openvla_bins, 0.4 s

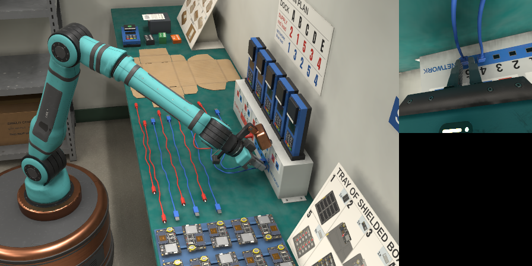R 207 109 1682, 70 48 53, -21 -57 80, 14. Base. Camera 1098, 3 -82 -57

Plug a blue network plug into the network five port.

132 128 129 128 128 128 0 128 128 128
